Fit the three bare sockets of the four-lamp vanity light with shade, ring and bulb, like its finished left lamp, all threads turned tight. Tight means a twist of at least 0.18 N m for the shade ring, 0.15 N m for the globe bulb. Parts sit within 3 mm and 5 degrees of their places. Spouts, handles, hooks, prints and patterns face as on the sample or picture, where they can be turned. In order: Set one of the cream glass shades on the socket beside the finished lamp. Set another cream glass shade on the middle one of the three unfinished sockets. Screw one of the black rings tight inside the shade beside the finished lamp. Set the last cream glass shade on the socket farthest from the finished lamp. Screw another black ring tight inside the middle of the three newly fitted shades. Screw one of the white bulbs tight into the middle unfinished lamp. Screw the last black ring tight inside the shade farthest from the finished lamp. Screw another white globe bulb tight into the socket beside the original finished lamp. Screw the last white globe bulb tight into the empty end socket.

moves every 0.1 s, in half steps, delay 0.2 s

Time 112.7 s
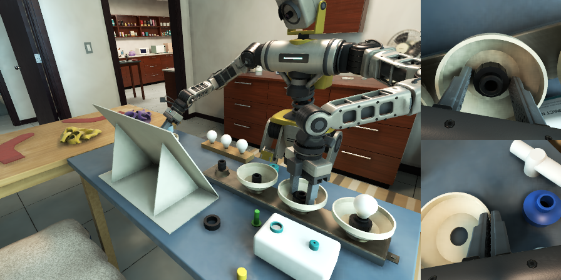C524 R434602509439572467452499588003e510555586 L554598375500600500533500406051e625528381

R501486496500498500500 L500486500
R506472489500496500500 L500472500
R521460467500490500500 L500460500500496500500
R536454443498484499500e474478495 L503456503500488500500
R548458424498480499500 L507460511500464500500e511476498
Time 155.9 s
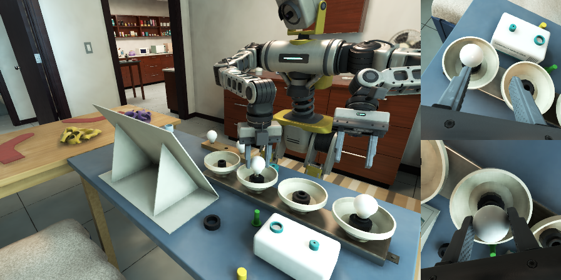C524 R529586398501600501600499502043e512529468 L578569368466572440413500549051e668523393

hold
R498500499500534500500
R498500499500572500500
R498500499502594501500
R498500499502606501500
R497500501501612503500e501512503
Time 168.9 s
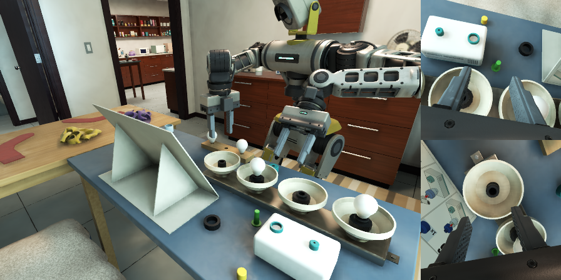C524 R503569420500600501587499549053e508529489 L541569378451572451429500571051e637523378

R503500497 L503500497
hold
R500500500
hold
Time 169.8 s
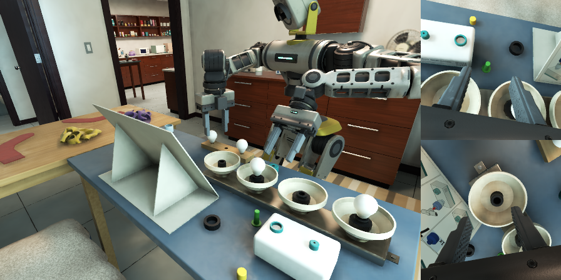C524 R501569423500600501589499546053e507529493 L538569379449572453432500573051e631523376

R478494575500448500500e441496578 L449534481541456505500
R474494591501438498500e437482594 L439540479547446505500
R474492597501434498500e443476600 L436540478550438504503
R474492597501432498500e455486596 L436542478549436501500
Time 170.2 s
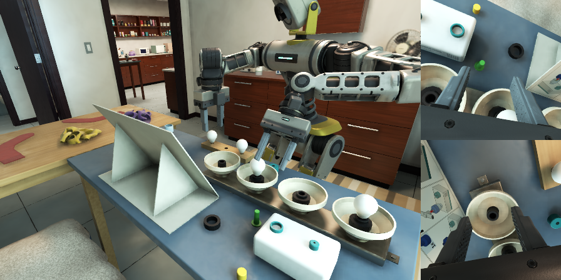C524 R497568434499600500574500568053e498528505 L530574376457581459418484554054e622526375

R474494599501432498500e465488600 L436542476545434500500
R472492598501432498500e472484603 L438544477540430496500
R472492596500432500500e481490596 L438542479537430493505
R474494591500436500500e490498590 L441540482531434490500
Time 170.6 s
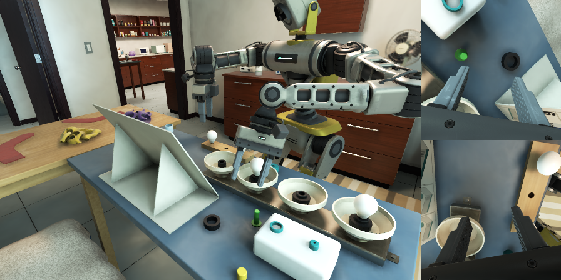C524 R492566456500600500531500595053e487525526 L516583371472593474404472501057e602531375

R477494585500440500500e496502584 L444538483528438489500
R479496580500444500500 L453540489523444489500
R479498573501446498500 L463540497518450487500
R480502571501444498500 L468536499513458488500
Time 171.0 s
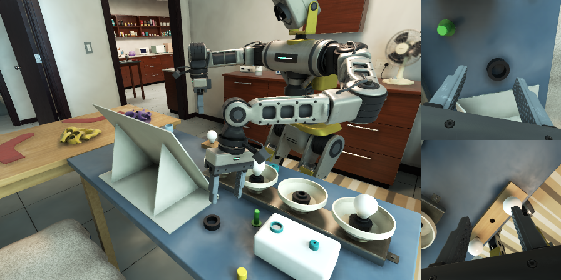C524 R486565476500600500483500599053e484524547 L503592368489599490416485448062e580536382

R480514570500440500500 L479532499507470492500
R482524564500440500500 L492528499504482495500
R489526541502456501500 L499516497
R496526518502476501500 L501506498
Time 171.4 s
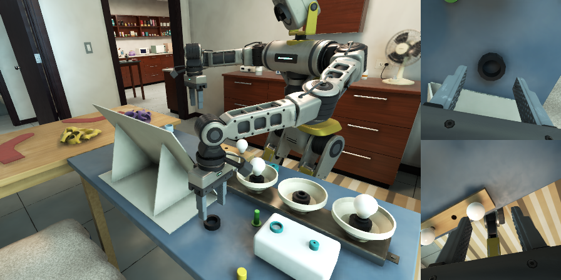C524 R481566492500600499443501582053e486524563 L496600368499600500436499423062e563537394

R499518504500490500500
hold
hold
hold
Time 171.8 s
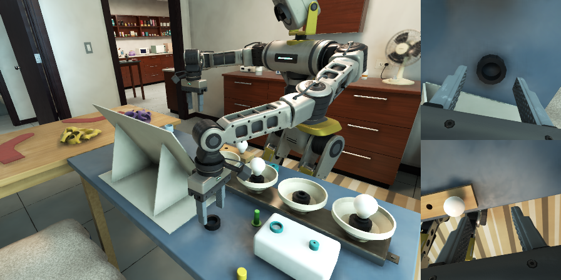C524 R480571498500600500426500568053e488526569 L495602368500600500439500421062e561537396

L501508498
L500518500
L500526500
L498528499500500500497
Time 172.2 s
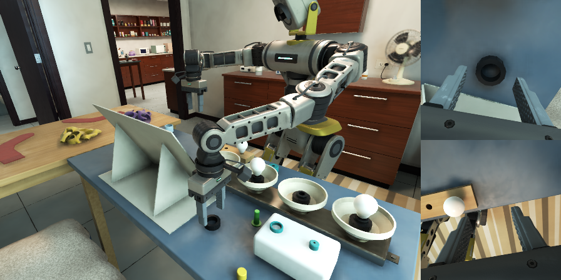C524 R480571498500600500426500567053e488527569 L496603368500600500439500421062e561538396

L498524499
L500518500
L500510500
hold
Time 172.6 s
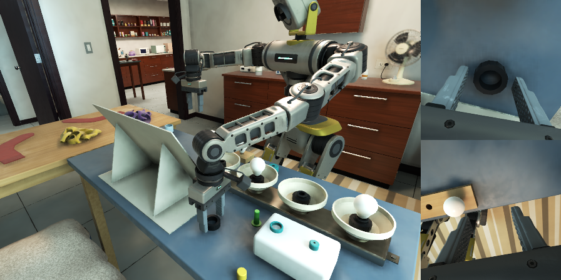C524 R480571498500600500426500568053e488526569 L495609368500600500439500421059e558539399

hold
L500500500500500500478
hold
hold
hold
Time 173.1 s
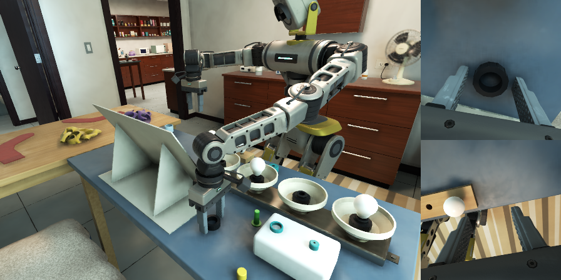C524 R480571498500600500426500568053e488526569 L495610368500600500438500421059e558540400

hold
L500500500500500500495
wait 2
L502486501
L507472505
L519458511500504500500
L530450522500506500500
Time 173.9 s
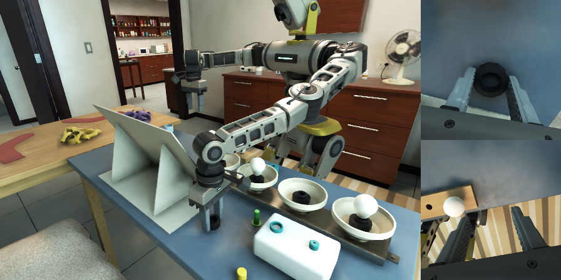C524 R480571498500600500426500568053e488526569 L495610368500600500438500421041e559540399

L539444532500506500500
L547436545500506500500
L548432561503508499500
L540438577503510499500
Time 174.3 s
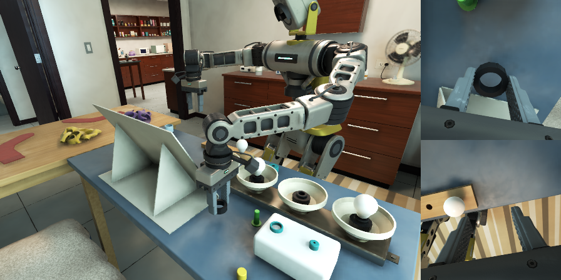C524 R480571498500600500426500568053e488526569 L501598372500600499436499423041e572538387

L524450590501510498500
L503468601501512498500
L486482606503514499500
L479494607502514501500
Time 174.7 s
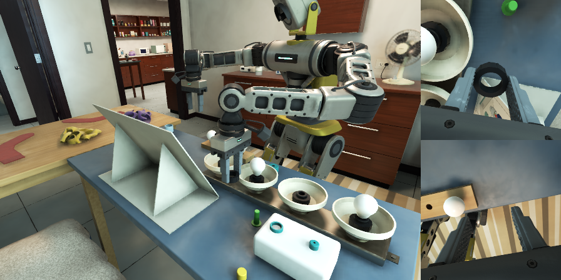C524 R480571498500600500426500568053e488526569 L510585388500600499431499427041e582535381

L478504603500514500500
L485518592500514500500
L489528570502512501500
L494532538502508501500
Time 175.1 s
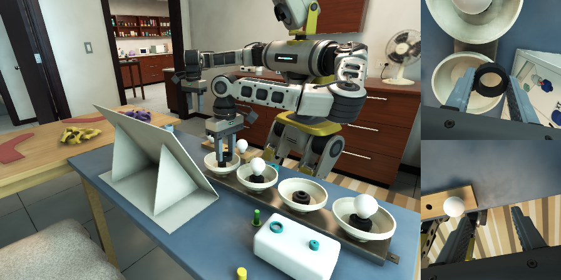C524 R480571498500600500426500568053e488526569 L507583408500600500425500434041e574537386

L499528515
L499514502500502500500
hold
hold
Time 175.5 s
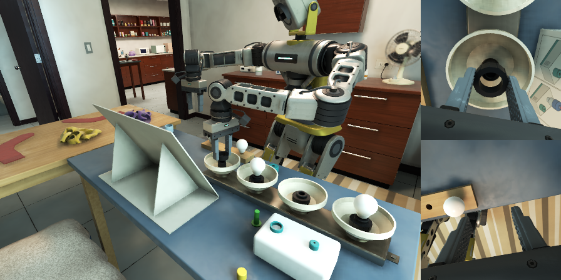C524 R480571498500600500426500568053e488526569 L505589421500600500420500440041e570540390

L500500500
L500504500
L500508500
L500510500
L500510500
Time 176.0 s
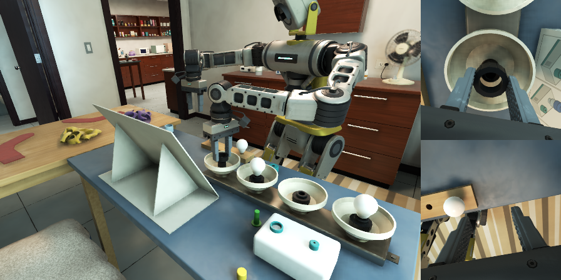C524 R480571498500600500426500568053e488526569 L505590421500600500420500440041e570540390

L500510500
L499510502
L499510502
L500510500
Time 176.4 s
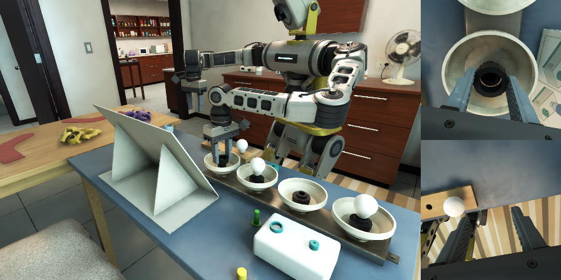C524 R480571498500600500426500568053e488526569 L505593421500600500420500440041e570541390

L501512498
L500512500
L500510500
L500510500
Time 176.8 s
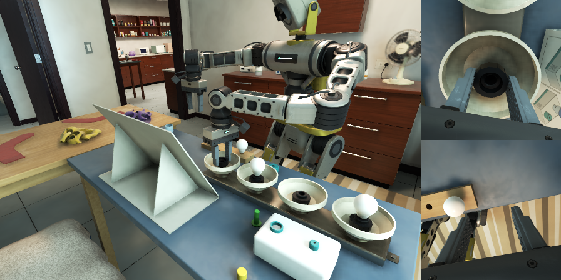C524 R480571498500600500426500568053e488526569 L505595421500600500420500440041e570542390

L500510500
L500510500
L500500500
hold
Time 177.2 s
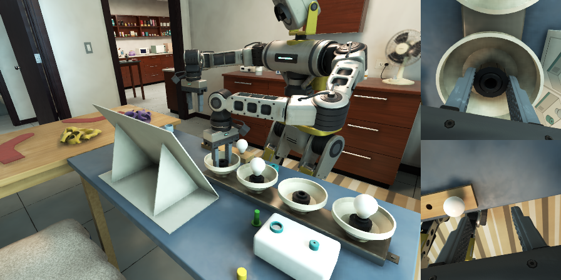C524 R480571498500600500426500568053e488526569 L505597421500600500420500440041e570543391

hold
hold
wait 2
L500502500500536500500
L500502500500576500500
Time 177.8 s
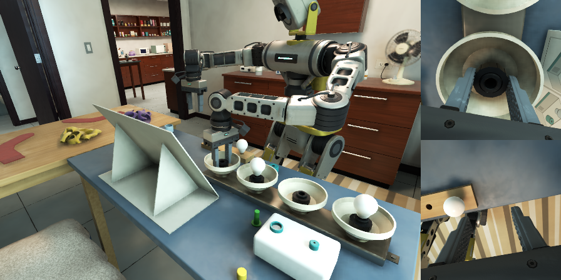C524 R480571498500600500426500568053e488527569 L505597421500600500420500440041e570543391

L500502500500598500500
L500502500500610500500
L500502500500614500500
L502502501500616500500
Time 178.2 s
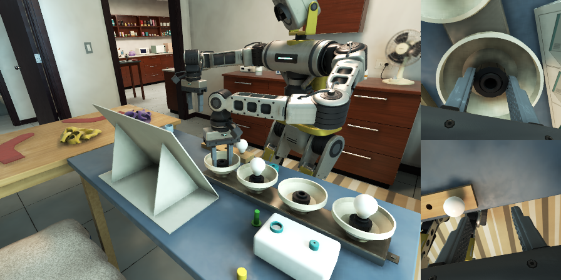C524 R480571498500600500426500568053e488526569 L505597421500600500401500484041e570542390

L502502501500616500500
L502502501500616500500
L502502501500616500500
L503502499501616498500
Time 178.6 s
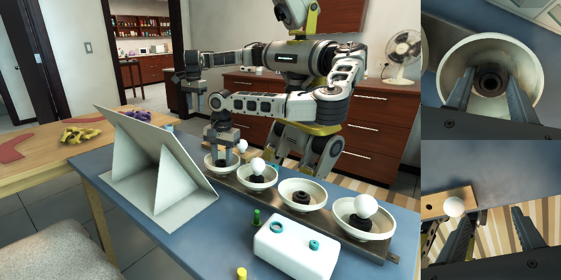C524 R480571498500600500426500568053e488526569 L505597421500600500417500557041e570539389

L503502499501616498500
L503502499500616500500
L503502499500616500500
L503502499500616500500
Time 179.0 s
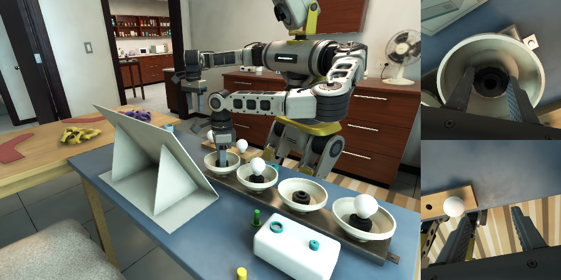C524 R480571498500600500426500568053e488526569 L504597421500600500502500600041e569537389

L503502499498616499500
L503502499498616499500
L501502498500616500500
L501502496500616500500
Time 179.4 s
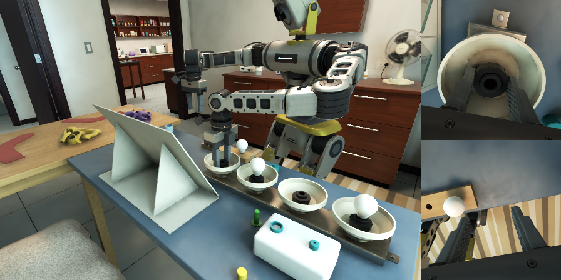C524 R480571498500600500426500568053e488526569 L505597421500600500578500562041e569535389

L501502496500616500500
L501502496500616500500
L501502498500616500500
L501502498498616499500
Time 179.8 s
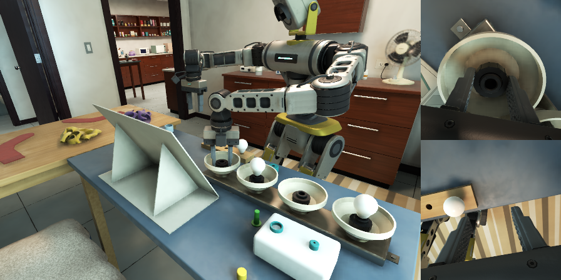C524 R480571498500600500426500568053e488526569 L505597421500600500598500479041e569533388

L501502498500616500500
L501502498500614500500
L501502498500600500500
L501500498500582500500
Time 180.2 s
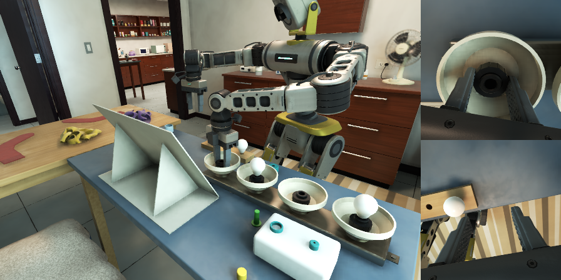C524 R480571498500600500426500568053e488526569 L505597421500600500546500411041e568532388

L501500498500556500500
L500500500500532500510
L500500500500506500500
L500500500500484500500
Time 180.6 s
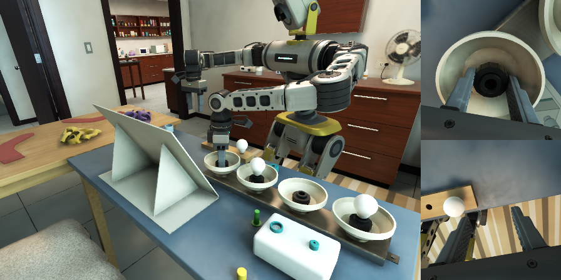C524 R480571498500600500426500568053e488526569 L505597421500600500486500401041e568531388

L498500499500454500500
L498500499500428500500
L500500500500406500500e500500500
L500500500500390500500
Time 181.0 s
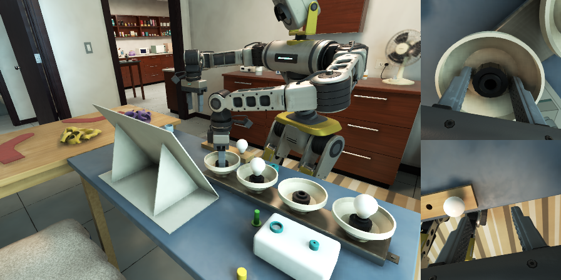C524 R480571498500600500426500568053e488526569 L505597421500600500498500400051e568531388

L500500500500384500500
L500500500500382500500
L500500500500382500500
L500500500500382500500
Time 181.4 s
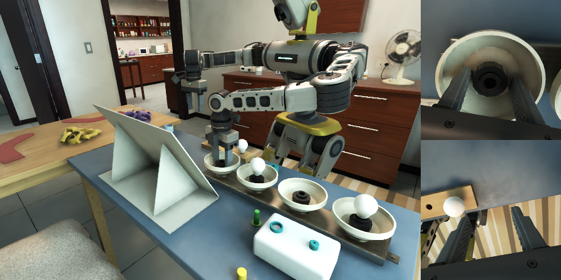C524 R480571498500600500426500568053e488526569 L505597421500600500570500428051e568532388

L500500500500382500500
L500500500500382500500
L500500500500382500500
L500500500500382500500
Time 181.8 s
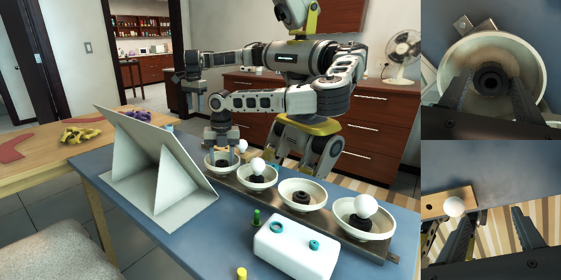C524 R480571498500600500426500568053e488526569 L505597421500600500600500509051e569534388

L500500500498382499500
L500500500498382499500
L500500500500384500500
L500500500499384502500e503504499
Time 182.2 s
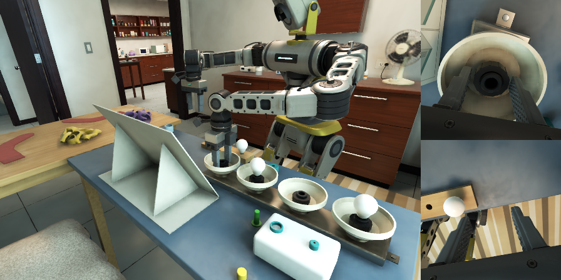C524 R480571498500600500426500568053e488526569 L505597421500600500564500577051e569536389

L500500500500382500500
L500500500500382500500
L500502500500382500500
L499500502500382500500
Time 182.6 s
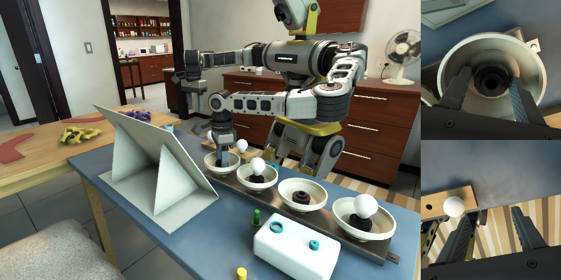C524 R480571498500600500426500568053e488527569 L505597421500600500481500598051e569537389

L500500500500382500500
L500500500500382500500
L500500500500382500500
L500500500500386500500
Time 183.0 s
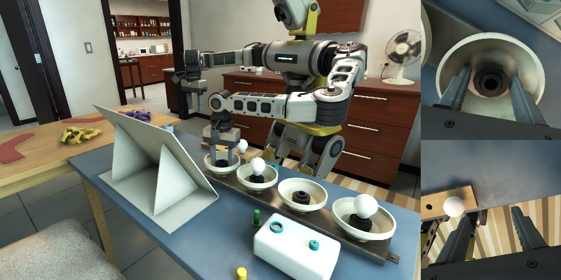C524 R480571498500600500426500568053e488527569 L505597421500600500407500536051e570540390

L500500500500400500500
L502500501500418500486
L500500500500442500500
L499500502500466500500
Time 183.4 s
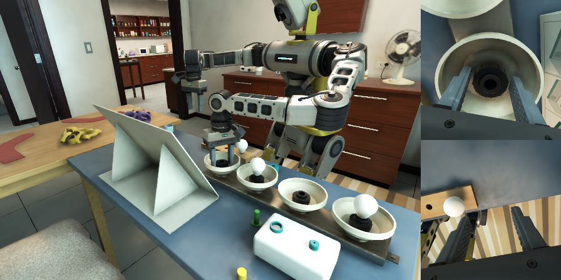C524 R480571498500600500426500568053e488527569 L505597421500600500411500455051e570543390

L499500502500484500500
L500500500500496500495
hold
hold
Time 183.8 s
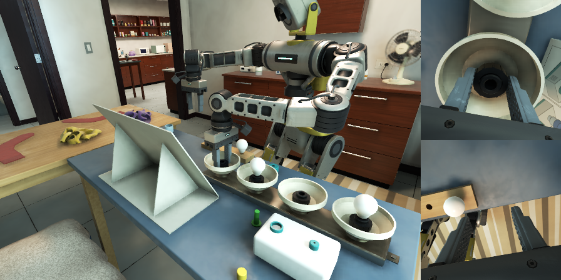C524 R480571498500600500426500568053e488527569 L505597421500600500428500430042e571544391

L500500500500536500500
L499500502500572500500
L499500502500592500500
L499500502500604500500
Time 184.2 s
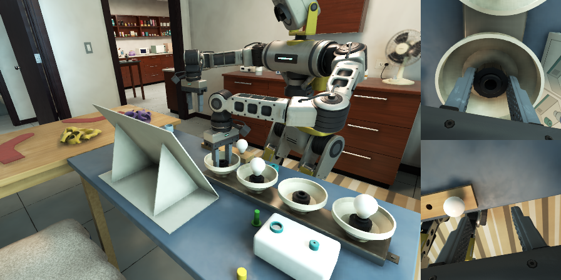C524 R480571498500600500426500568053e488527569 L505597421500600500417500444042e571544391

L499500502500610500500
L502500501500610500500
L502500501500610500500
L502500501500610500500
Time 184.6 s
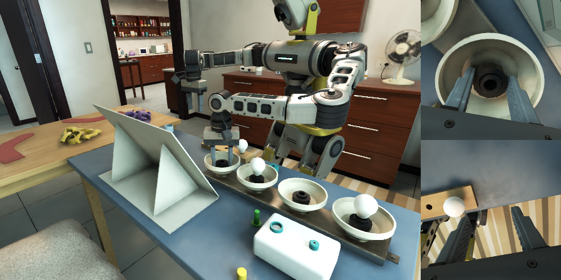C524 R480571498500600500426500568053e488527569 L505597421500600500400500509042e570541390

L502500501500610500500
L502500501500610500500
L504500501500610500500
L504500500500612500500e497482497
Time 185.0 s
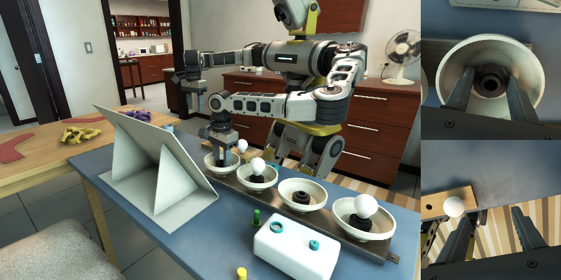C524 R480571498500600500426500568053e488527569 L504597421500600500448500586042e570539389

L504500500500612500500
L504500500498610499500
L503500499498610499500
L503500497499610497500
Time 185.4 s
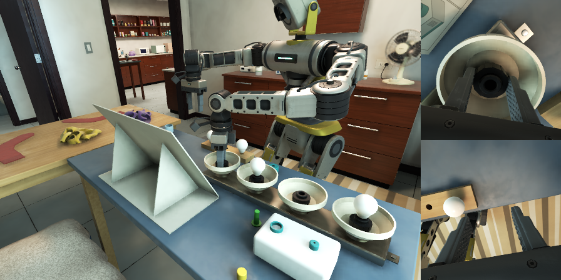C524 R480571498500600500426500568053e488526569 L504597421499600500519500598042e569536389

L503500497498610499500
L503500497498610499500
L503500497498610499500
L501500496500610500500
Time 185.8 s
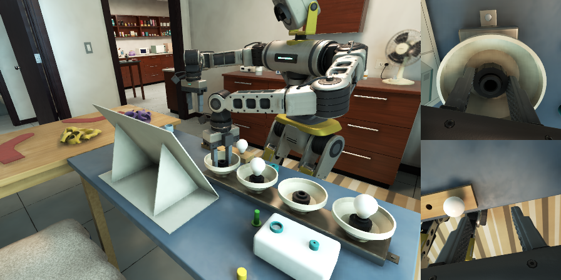C524 R480571498500600500426500568053e488526569 L505597421500600500591500542042e569534389

L501500496500610500500
L501500496498610499500
L500500496498610499500
L500500496500610500500
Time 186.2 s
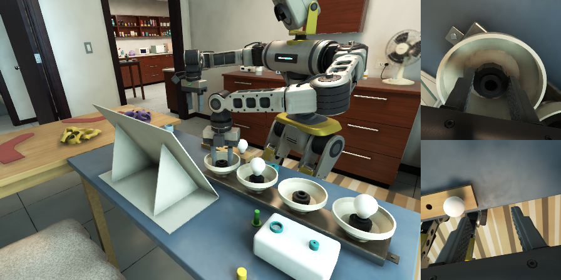C524 R480571498500600500426500568053e488526569 L505597421500600501596500471042e568533388

L500500496500608500500
L499500497499606502500
L499500497499594502500
L499500497500578500500
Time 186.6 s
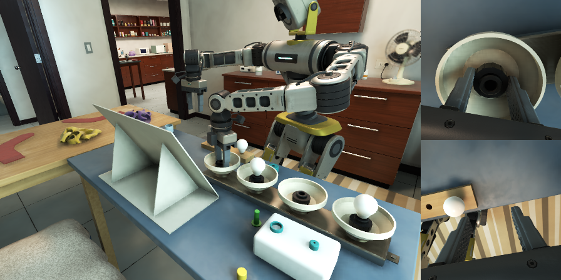C524 R480571498500600500426500568053e488526569 L505597421500600500534500406042e568531388

L498500499500554500500
L498500499500530500510
L498500499500506500509
L498500499500482500500
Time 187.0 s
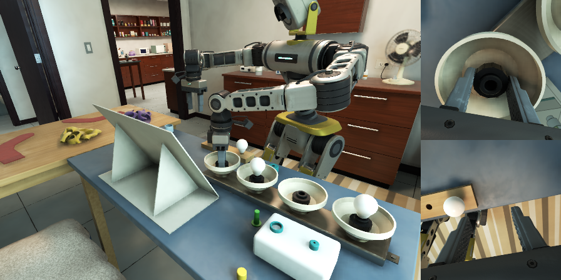C524 R480571498500600500426500568053e488526569 L505597421500600500483500401042e568530388

L500500500500454500500
L500500500500430500500
L500500500500406500500
L500500500500390500500
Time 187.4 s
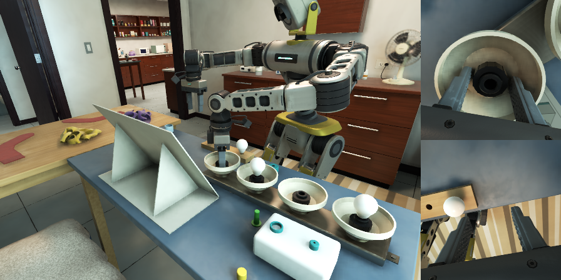C524 R480571498500600500426500568053e488526569 L505597421500600500505500400051e568531388

L502500501500384500500
L502500501500382500500e500502500
L500500500500382500500
L500500500500382500500
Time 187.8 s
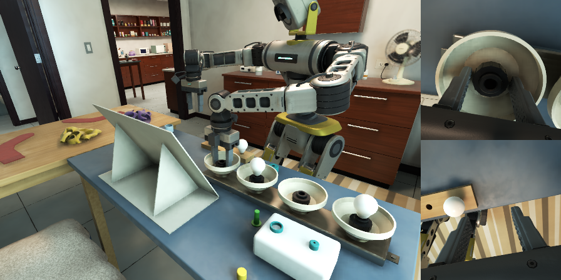C524 R480571498500600500426500568053e488526569 L505597421500600500569500428051e568532388

L500500500500382500500
L500500500500382500500
L500502500500382500500
L500500500500382500500
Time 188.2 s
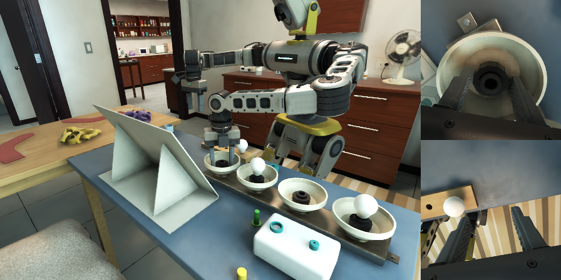C524 R480571498500600500426500568053e488526569 L505597421500600500598500520051e569533388

L500498500498382499500
L500500500498382499500
L500502500500382500500
L500500500500382500500
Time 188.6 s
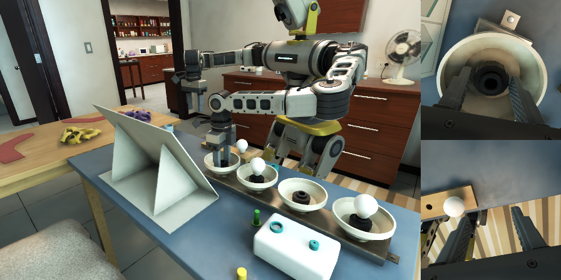C524 R480571498500600500426500568053e488526569 L505597421500600500546500589051e569535389

L500500500500382500500
L500500500500382500500
L500500500500382500500
L500500500498382499500
